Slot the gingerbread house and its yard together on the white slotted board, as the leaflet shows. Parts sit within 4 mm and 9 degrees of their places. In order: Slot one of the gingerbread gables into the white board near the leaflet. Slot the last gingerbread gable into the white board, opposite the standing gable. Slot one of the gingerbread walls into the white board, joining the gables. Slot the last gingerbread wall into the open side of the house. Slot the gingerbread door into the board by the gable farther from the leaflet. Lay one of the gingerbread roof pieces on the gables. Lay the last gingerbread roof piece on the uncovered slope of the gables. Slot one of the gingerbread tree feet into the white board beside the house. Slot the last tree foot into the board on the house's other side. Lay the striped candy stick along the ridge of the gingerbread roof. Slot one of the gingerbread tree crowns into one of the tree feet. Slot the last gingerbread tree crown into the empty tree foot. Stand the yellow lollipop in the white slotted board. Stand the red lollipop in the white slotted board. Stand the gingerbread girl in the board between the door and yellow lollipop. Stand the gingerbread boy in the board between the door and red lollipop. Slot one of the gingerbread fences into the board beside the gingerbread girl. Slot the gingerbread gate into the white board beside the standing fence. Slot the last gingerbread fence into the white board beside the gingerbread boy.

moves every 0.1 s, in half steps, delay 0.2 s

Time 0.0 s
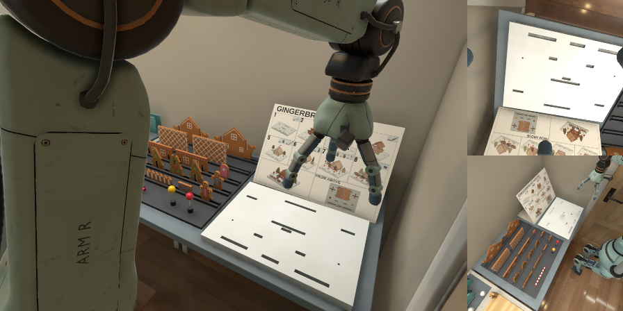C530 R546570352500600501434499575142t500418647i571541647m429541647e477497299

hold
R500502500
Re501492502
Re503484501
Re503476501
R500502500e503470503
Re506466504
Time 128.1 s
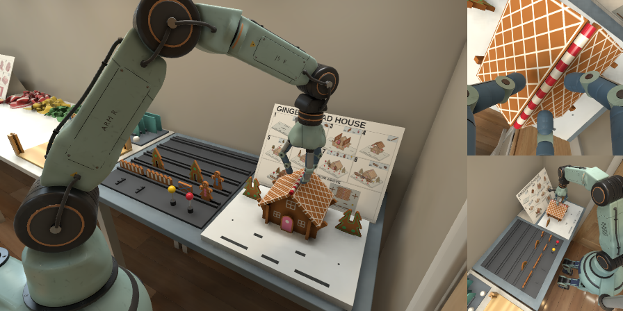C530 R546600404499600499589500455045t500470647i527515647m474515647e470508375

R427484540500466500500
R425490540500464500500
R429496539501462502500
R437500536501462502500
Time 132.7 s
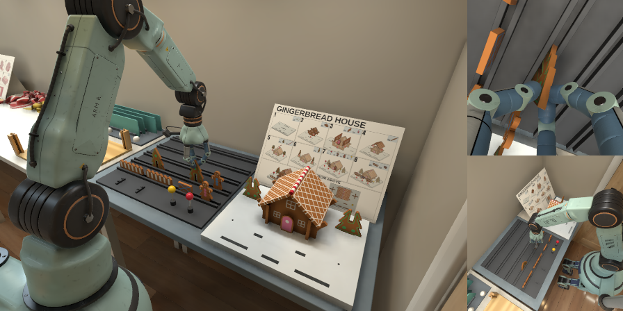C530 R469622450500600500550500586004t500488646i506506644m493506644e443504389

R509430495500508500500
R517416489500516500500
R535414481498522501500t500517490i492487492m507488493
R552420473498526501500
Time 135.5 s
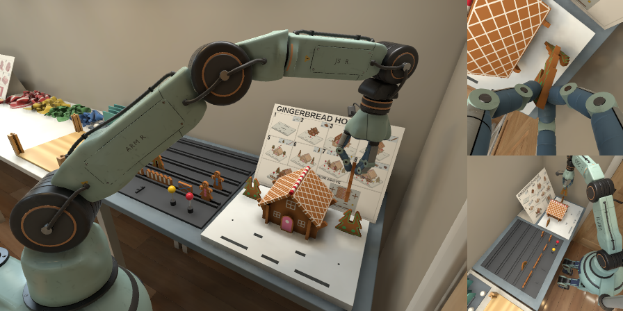C530 R581591387497600501588504452004t500487646i505506644m494506644e499533367

R502516499
hold
R500500500501500497500
hold
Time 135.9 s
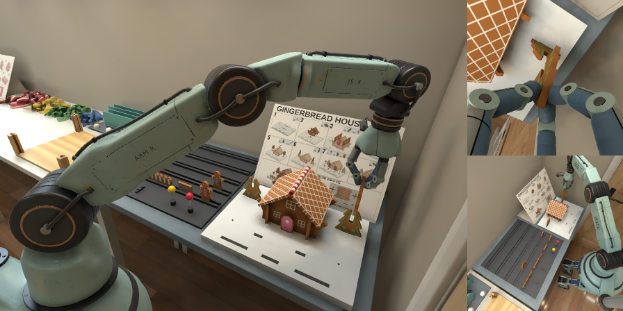C530 R584597386497600502586504449004t500487646i505506644m494506644e501536367

hold
R501506502501500502500
R501514502501500504500
R499516503504500505500
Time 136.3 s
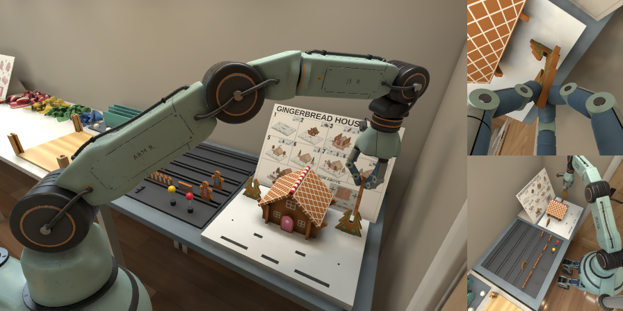C530 R584597386498600502586503449004t500487646i505506644m494506644e501536367

R499516503504500505500
R500524500
R500532500
R500532500
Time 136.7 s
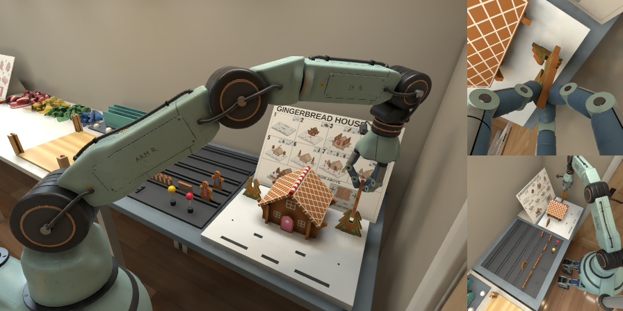C530 R584601386494600504586507449004t500487646i505506644m494506644e502538366

R500528500
R500526500
R501520502
R500518500
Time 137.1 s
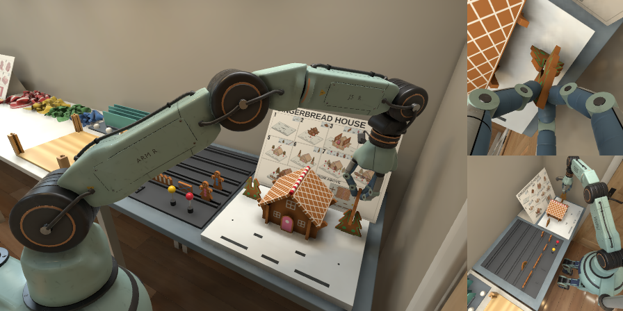C530 R584608386494600504586507449004t500487646i505506644m494506644e503539367

R500516500
R500516500
R500518500
R500520500
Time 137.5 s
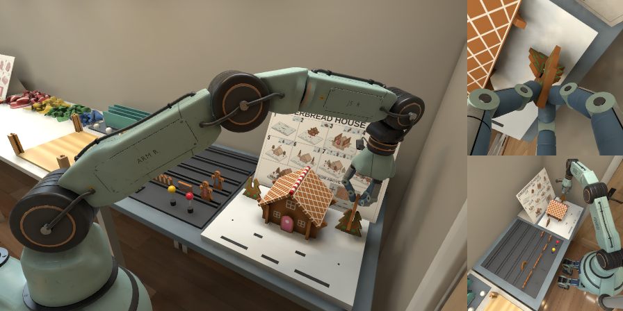C530 R584612386494600504586507449004t500487646i505506644m494506644e503540367

R500522500
R500520500
R500514500
R500508500
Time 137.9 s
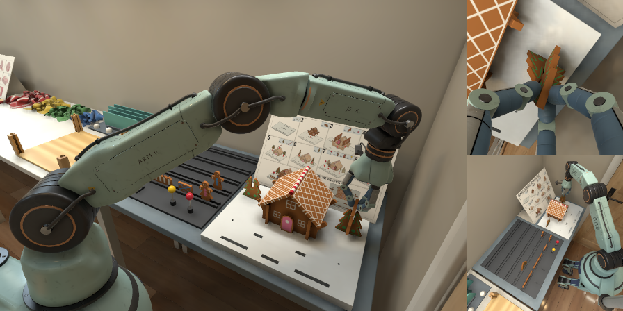C530 R584616386494600504586507449004t500487646i505506644m494506644e503541367

hold
hold
hold
Rt500508496i493495496m507495496
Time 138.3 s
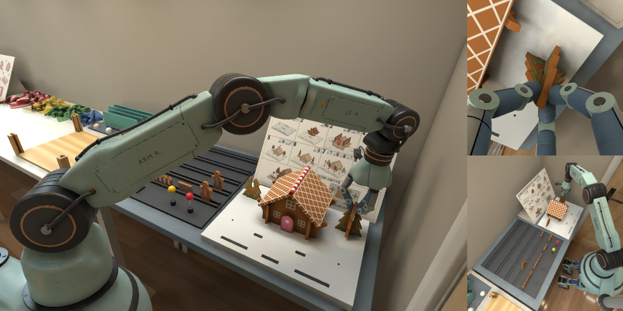C530 R584617386494600504586507449004t500487646i505506644m494506644e503541367

R500498500t500500499i499500500m501500500
Rt500498500i502501500m498501500
R500494500t500496500i504502500m496502500
R500480500t500490500i511505501m490505501
R498468501t500483500i516507502m485507502
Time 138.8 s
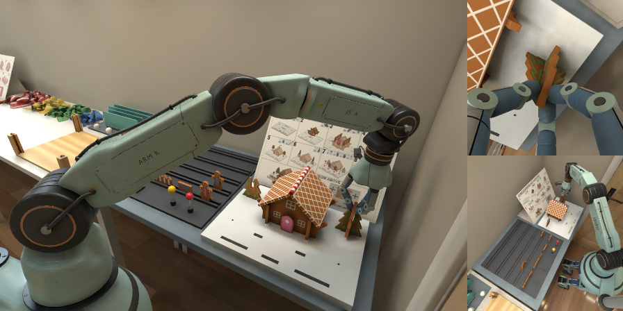C530 R584617386494600504586507449008t500485647i507507645m492507644e503541367

R493464505t500488500i515506502m486506502
R484462510t500494500i510504501
R462460525500498500500m495502501
R437458538500496500500i503501500
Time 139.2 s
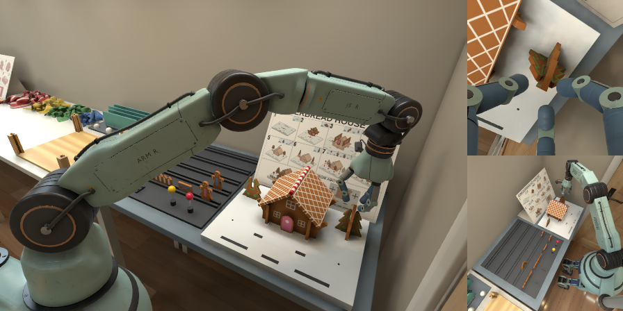C530 R583610387494600504586507449038t500470647i522513646m479513646e501537367

R419460547500490500500m498501500
R414466551500484500500
R413472553500478500500m499500500
R411478554500474500500
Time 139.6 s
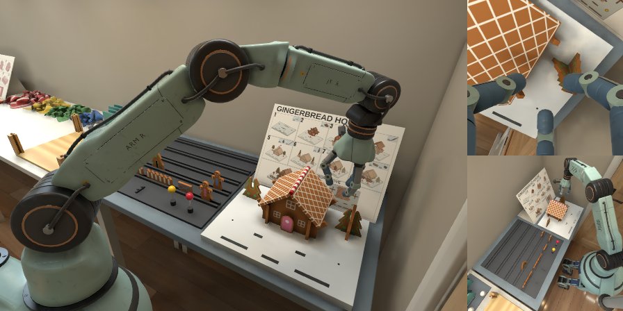C530 R569602395495600504588507454043t500470647i525514646m475515646e488521372

R407484553500472500500
R407488553500472500500
R407492553500470500500
R409496553500468500500
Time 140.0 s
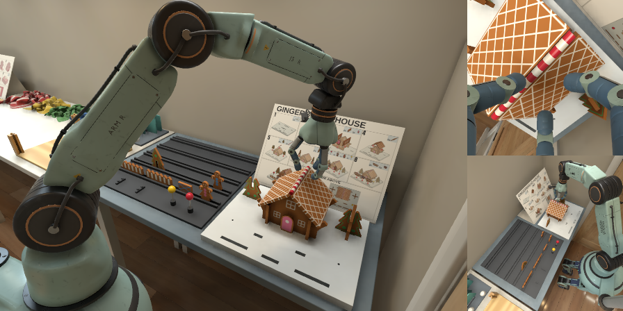C530 R549598407495600503596505472043t500470647i526515646m474515646e472510375

R407500553500468500500
R407502553500466500500
R406504552500466500500
R406506552501464502500
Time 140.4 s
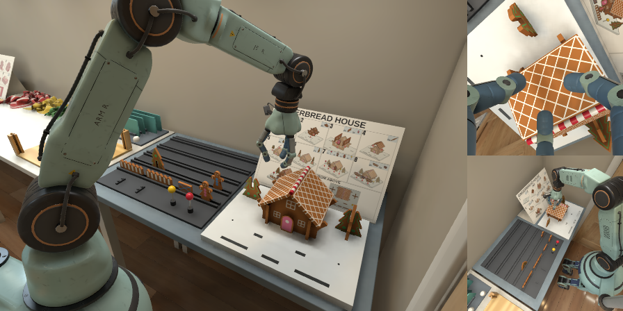C530 R529597418496600502600504495043t500470647i526515646m474515646e460504377

R406508552503464501500
R408510551502464499500
R406512552500464500500
R409512553500464500500
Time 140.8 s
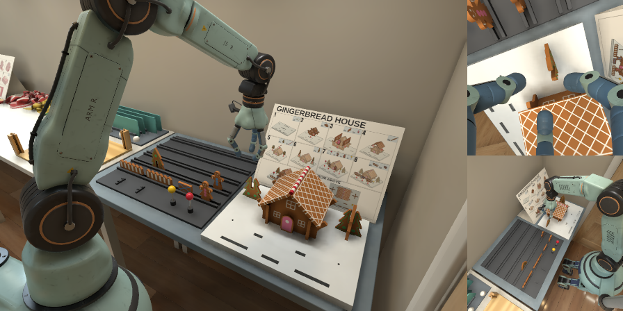C530 R508599430496600501597503522043t500470647i526515646m474515646e450500377

R407514553502464499500
R406514552502466499500
R406514552502466499500
R408516551500466500500
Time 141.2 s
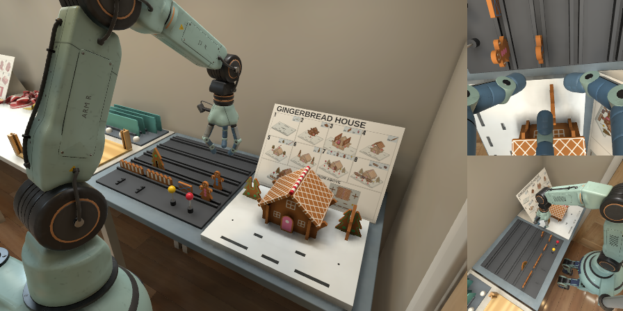C530 R488602441498600500588502547043t500470647i526515646m474515646e443499379

R408516551500468500500
R409516553502470499500
R409516553502470499500
R408516551501472502500
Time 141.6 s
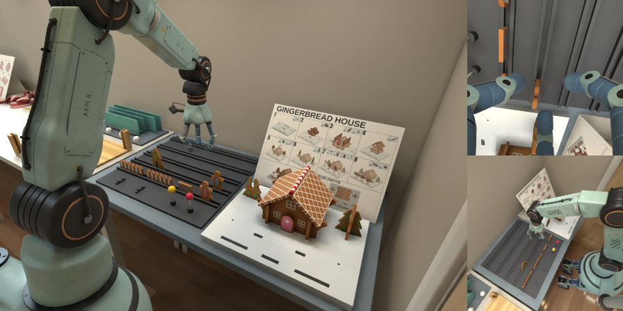C530 R468605452499600499574501568043t500470647i526515646m474515646e439500383

R408518551501474502500
R410516552502476499500
R409516553502480499500
R412516549501484502500
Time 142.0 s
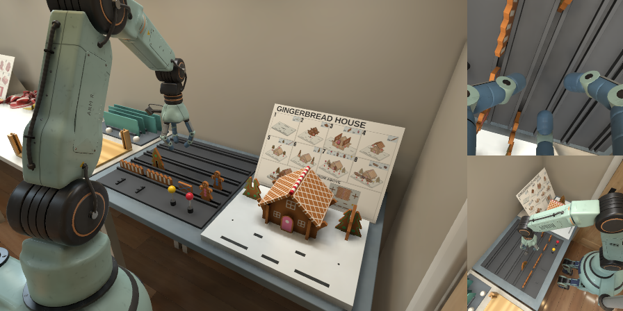C530 R448609463500600500558500581043t500470647i526515646m474515646e434503390

R429514539
R449510529
R476504515
R493500505
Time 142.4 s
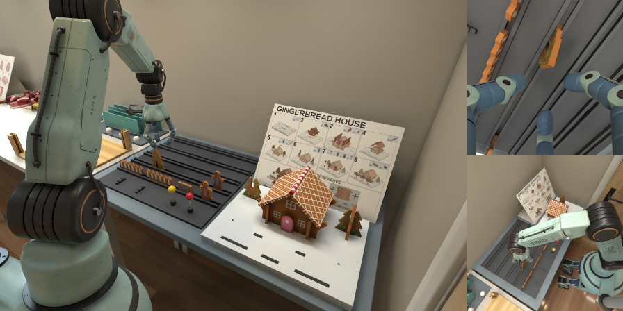C530 R431612473500600499550500586043t500470647i526515646m474515646e430507398

hold
hold
R502500499
R504500499 B500501500
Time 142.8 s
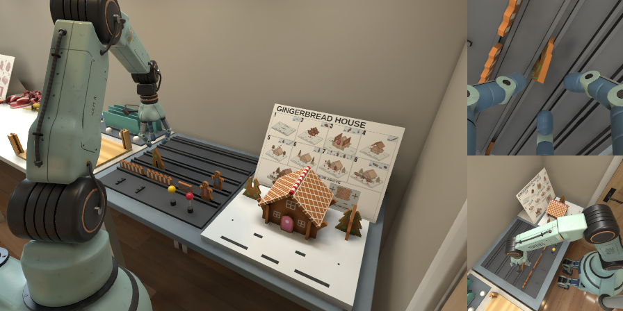C530 R429612474500600500551500586043t500470647i526515646m474515646e430507398

R506500498 B500503500
R508500497 B500505500
R511500496 B500506500
R514500493 B500508500
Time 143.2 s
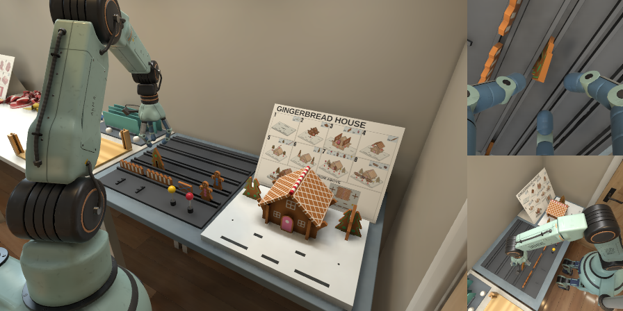C530 R429612474500600500550500586043t500470647i526515646m474515646e429507398

R518500491 B500510500
R520500491 B500512500
R522500490 B500513499
R526500488 B500514499
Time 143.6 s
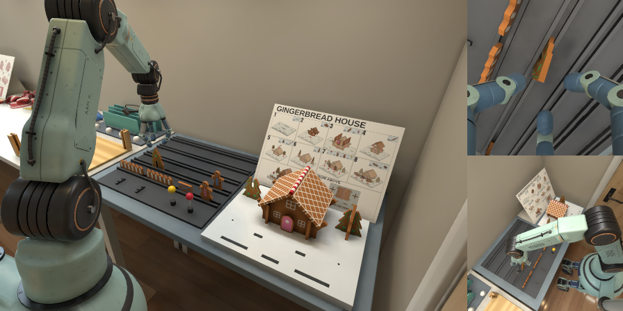C530 R429612474500600500550500586043t500470647i526515646m474515646e426506398

R526500488 B501514500
R527500488 B501515500
R529500487 B500516500
R529500487 B500517500
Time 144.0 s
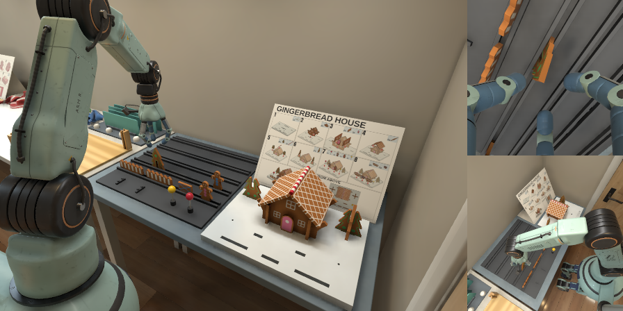C530 R429612474499600500551500586043t500470647i526515646m474515646e423505399

R527500488 B500516500
R530500489 B500516499
R529500487 B500515499
R527500486499498498500 B500515500
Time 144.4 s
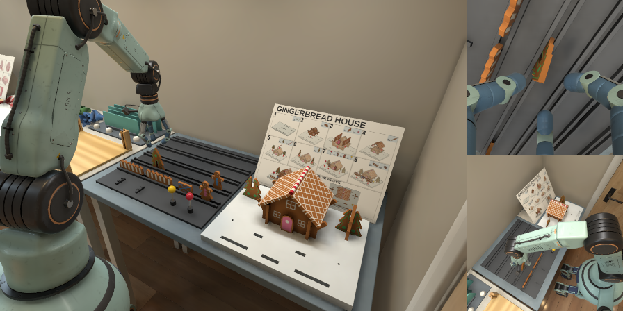C530 R429612474500600500551500586043t500470647i526515646m474515646e418504400

R524500489 B500515500
R524500491500500500500 B500513500
R522500490 B500512500
R520500491 B500510500
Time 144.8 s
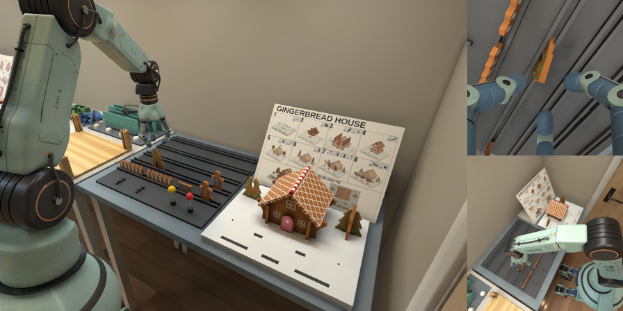C530 R429612474500600500550500586043t500470647i526515646m474515646e414504401

R514500493 B501509499
R513500495 B501507499
R509500497 B500506500
R507500495
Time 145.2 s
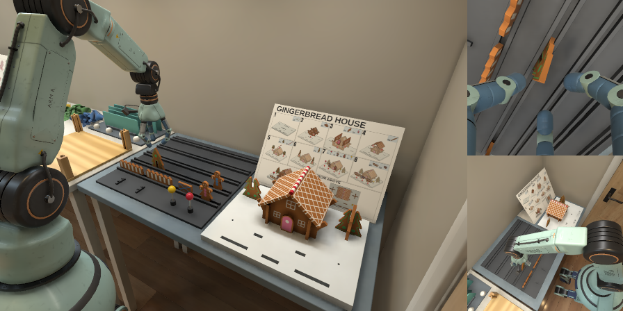C530 R429612474500600500550500586043t500470647i526515646m474515646e411503402

R503500497 B500502500
hold
hold
hold
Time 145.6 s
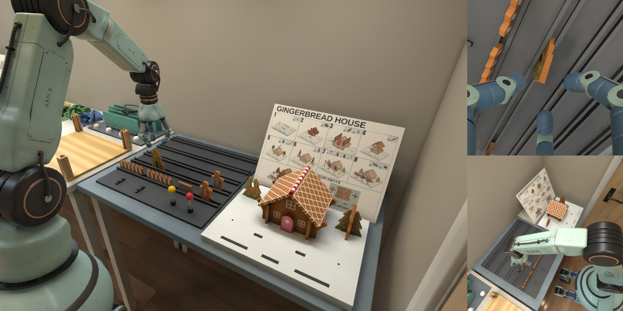C530 R429612474500600500550500586043t500470647i526515646m474515646e411503403

hold
R500512500t500508500i493496500m507496500
R500526500t500512500i490494500m510494500
R499532498t500512500i490494500m510494500
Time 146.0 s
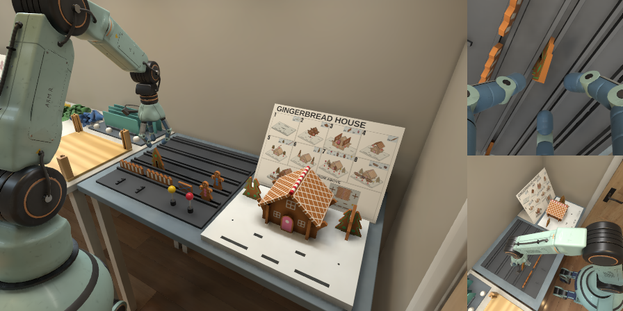C530 R429613474500600500550500586041t500471647i525514646m475514646e411504403

R499534498t500512500i489494500m511494500
R499532498t500502499i497499499m503498499
R499528498t500508496i490495495m510495495
R500516500t500502499i498499499m502499499
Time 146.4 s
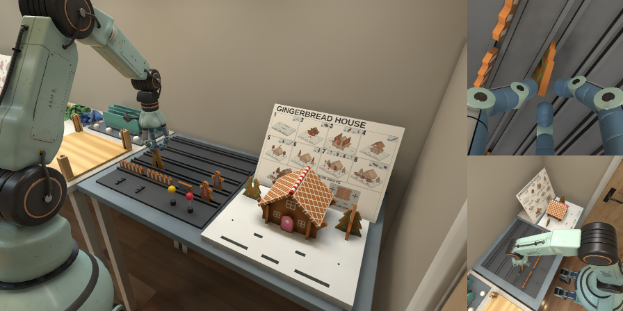C530 R429620474500600500551500586014t500485647i513508647m487507647e412506406

Rt500508497i491495496m509495496
Rt500513495i487491493m514491493
Rt500516492i484489489m517488489
Ri487489491m513489490
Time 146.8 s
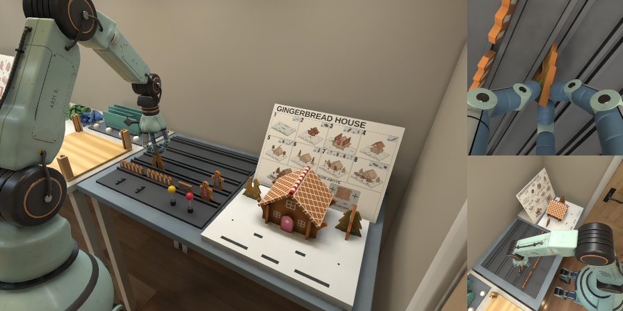C530 R429622473500600500551500586006t500487645i508507644m492507644e412506407

Rm511489491
Ri489489492
Rm510488492
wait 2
Ri490488492m510487491
R500498500
R500484500
R500468500
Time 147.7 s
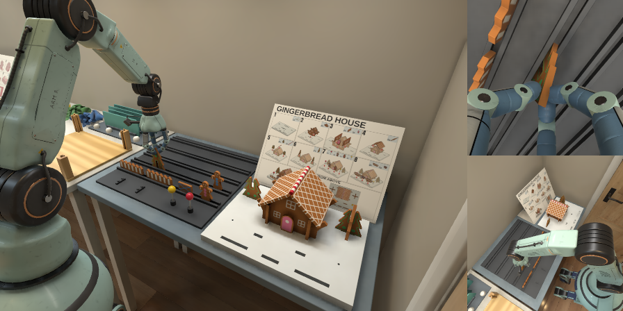C530 R429622473500600500550500586004t500487646i506506644m494506644e412506407

R506462498500502500500i491488492m509487492
R513460495500508500500
R535452485500518500500
R555444476500526500500
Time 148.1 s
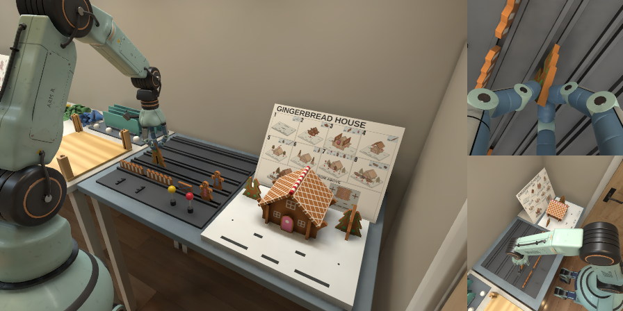C530 R430615473500600500553500585004t500487646i506505644m494505644e411504403

R566446471500530500500t500517491i492488493m508487492
R572450469500534500500
R572456469498536501500
R570462470498536501500
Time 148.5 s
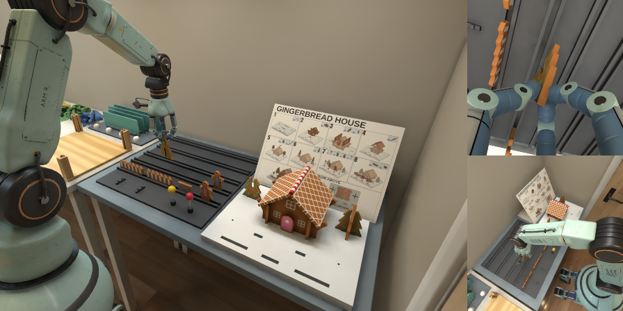C530 R443603467499600501570500571004t500487646i506505644m493505644e413500396

R567470469498536501500i493488493m507486492
R567474469500538500500
R565482468500536500500
R565488468499536498500
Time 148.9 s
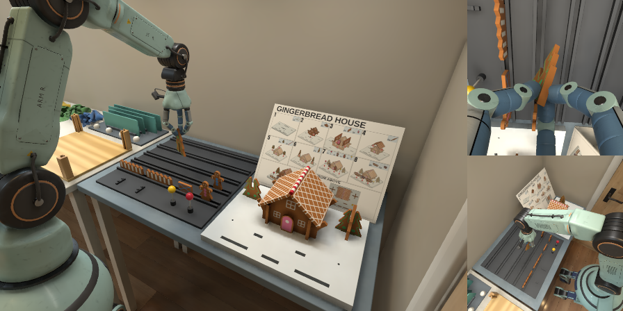C530 R459596460498600501587501549004t500487646i506505644m493505644e416500393

R565492468497536499500t500517490i494488494m506486493
R562496467498534501500
R563500464500536500500
R565500461500538500500t500518490i495487494m505486493
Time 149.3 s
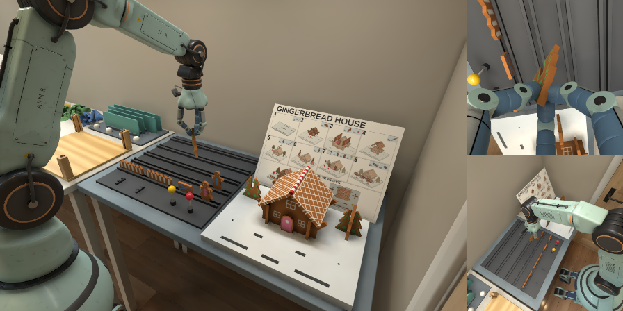C530 R472594453498600500597502525004t500487646i506505644m493505644e420500392

R563498462500536500500
R563500462500536500500
R566500459498536501500
R570498457497536499500
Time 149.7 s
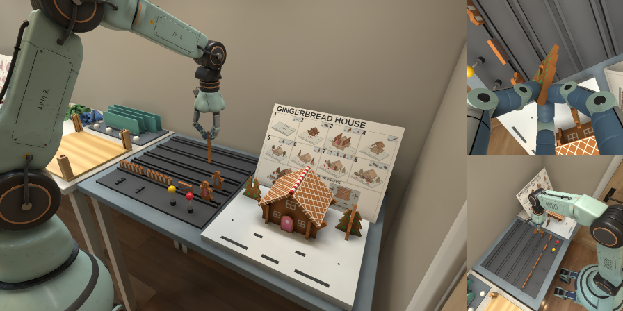C530 R486594445497600501600503497004t500487646i507505644m493505644e426502391

R570498457499536498500i496487495m505486494
R573498454500536500500
R578500450500534500500
R580502451500534500500
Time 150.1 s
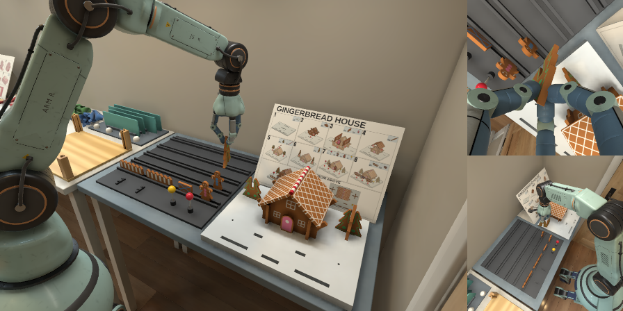C530 R502593435497600502595503470004t500487646i507505644m493505644e434505390

R571504455498528501500
R555508465497520499500
R533516479499512498500
R514520491
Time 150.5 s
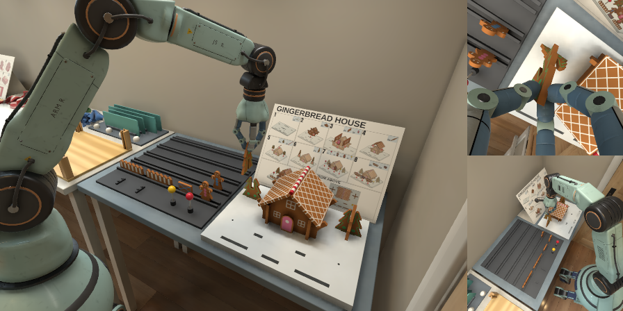C530 R517594426496600502587504451004t500486646i507505644m493505644e443509389

R503516497
hold
hold
hold
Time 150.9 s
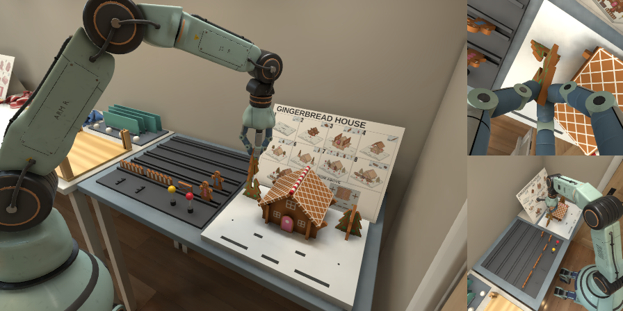C530 R519597425497600502586503449004t500486646i507505644m493505644e445510389

R500508500502500499500t500519489i496487494m505487494
R500518500504500499500
R500526500504500499500
R500530500
R500532500
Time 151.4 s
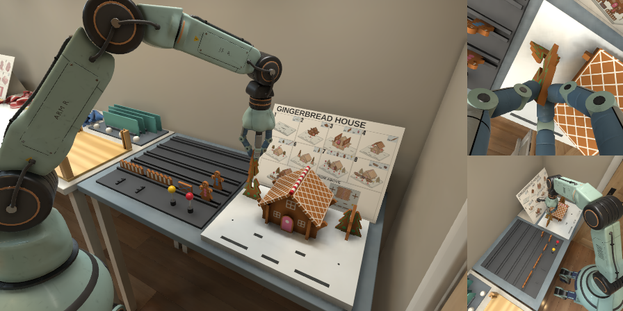C530 R519600425498600503586504449004t500487646i507505644m493505644e445511389

R498530501
R498526501
R500520500
R500518500
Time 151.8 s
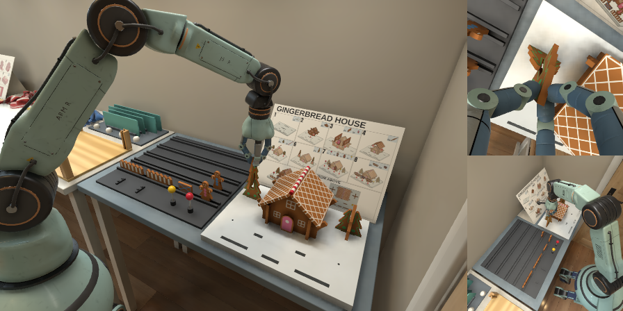C530 R519607425498600504586504449004t500487646i507505644m493505644e446512390

R500518500
R500518500
R500518500
R500522500
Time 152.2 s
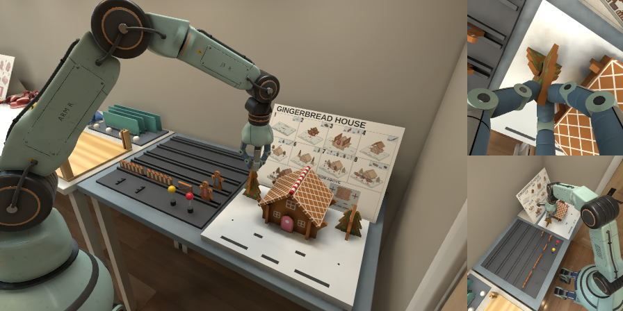C530 R519611425498600504586504449004t500487646i507505644m493505644e447513390

R500524500
R500522500
R502516499
R499510498
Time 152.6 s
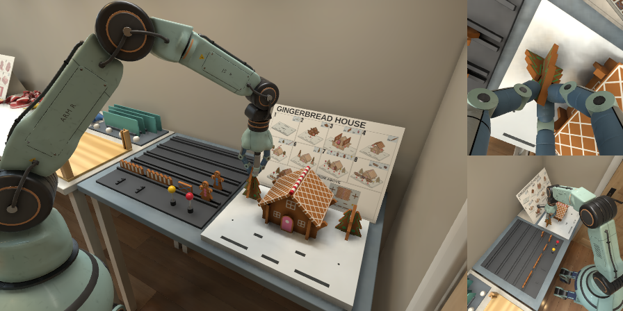C530 R519615425498600504586504449004t500487646i507505644m493505644e449514391

hold
R500500500
hold
hold
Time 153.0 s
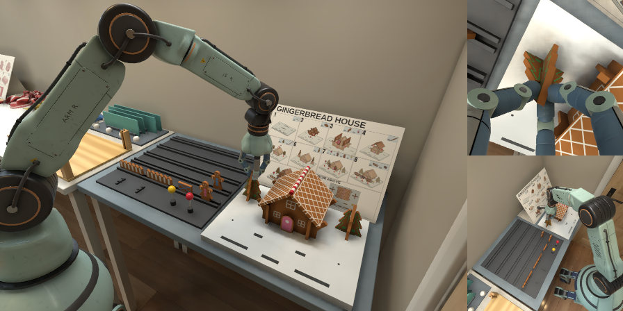C530 R519617425498600504586504449004t500487646i507505644m493505644e449515391

Rt500515492i495494496m505493496
R500498500t500505498i499497499m501497499
R500496500t500499500i501500500m499500500
R500494500t500496500i503501500m497501500
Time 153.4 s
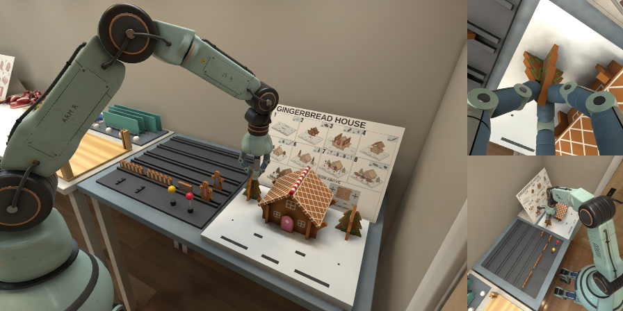C530 R519617425498600504586504449005t500486646i507506645m493505645e449515391

R500482500t500495500i505502500m495502500
R500470500t500483499i519510501m481510501
R496468499t500480500i521511502m479511502
R487474498500498500500t500486500
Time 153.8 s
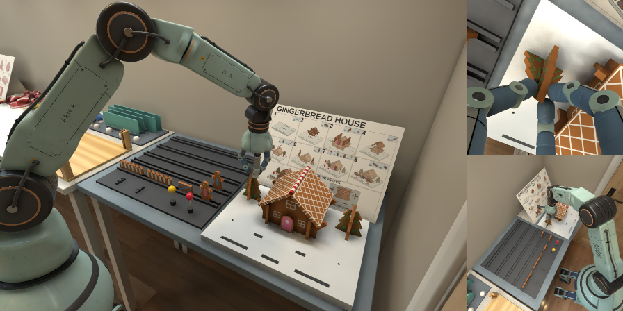C530 R519613425498600504586504449018t500479646i512508645m487508645e448514391

R465482498500492500500
R441488496500486500500
R420496495497480499500
R405500497497474499500
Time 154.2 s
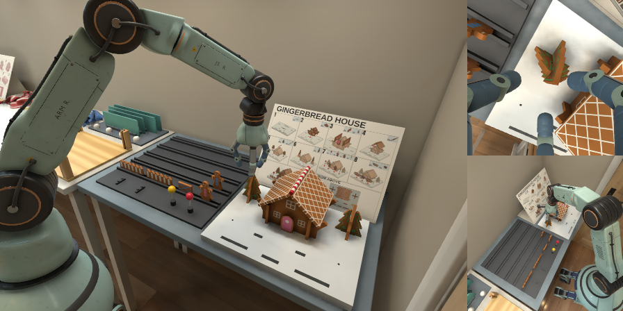C530 R511609424498600504589503454053t500465646i529517646m471517646e441508389

R398504495497470499500
R398506495497468499500
R402510493498466501500
R404514493498466501500
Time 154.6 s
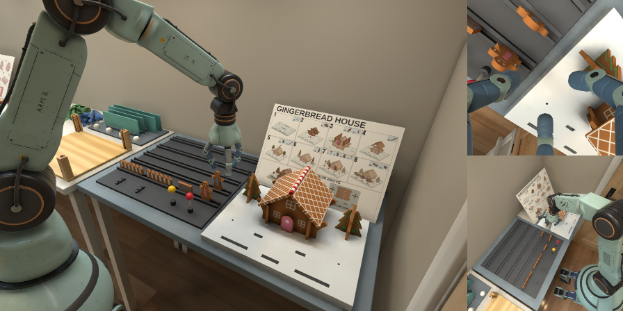C530 R490610423500600502597501474053t500465646i530517646m470517647e427500386

R403520491497470499500
R403524491497476499500
R407528491498484501500
R414530491501492502500
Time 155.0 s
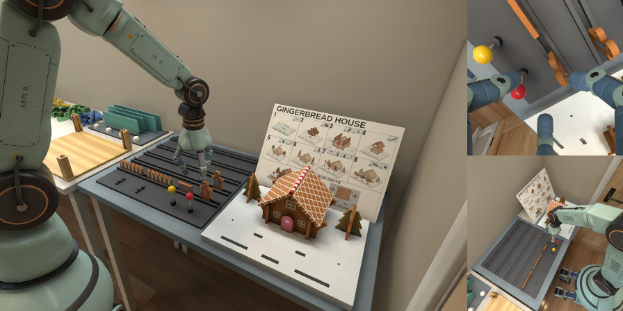C530 R469614421501600500600499496053t500465646i530517646m470517647e415495382

R433524492501498502500
R449516493
R473508497
hold
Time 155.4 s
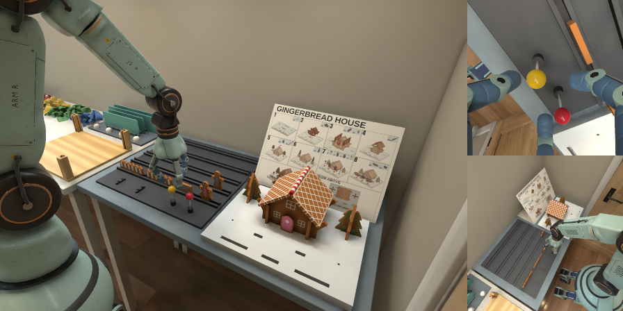C530 R454619419501600500600499500053t500465646i530517646m470517647e410493379

hold
hold
R504514499t500512500i490494500m510494500
R507528495
